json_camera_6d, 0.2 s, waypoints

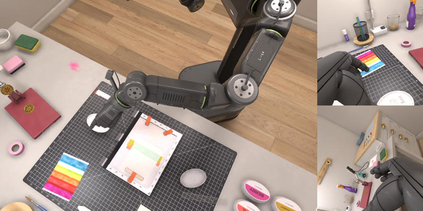R -98 -436 842, -40 76 -51, -89 -19 42, 81, tips 13 -10 103, 18 89 104, 3 90 105, -11 90 102, -24 88 86. L -197 38 736, -43 15 89, 51 -78 37, 54, tips 13 6 104, 13 -85 105, 5 -36 62, -8 -34 55, -18 -32 50. Camera 833, 1 -42 -91
{"right": {"position": [-0.098, -0.436, 0.842], "rotation": [-0.221, -0.625, -0.749, -0.888, -0.189, 0.420], "gripper": 0.081, "thumb": [0.013, -0.010, 0.103], "index": [0.018, 0.089, 0.104], "middle": [0.003, 0.090, 0.105], "ring": [-0.011, 0.090, 0.102], "little": [-0.024, 0.088, 0.086]}, "left": {"position": [-0.197, 0.038, 0.736], "rotation": [-0.745, -0.615, -0.259, 0.511, -0.775, 0.372], "gripper": 0.054, "thumb": [0.013, 0.006, 0.104], "index": [0.013, -0.085, 0.105], "middle": [0.005, -0.036, 0.062], "ring": [-0.008, -0.034, 0.055], "little": [-0.018, -0.032, 0.050]}}

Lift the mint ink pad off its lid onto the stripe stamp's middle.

{"done": true}
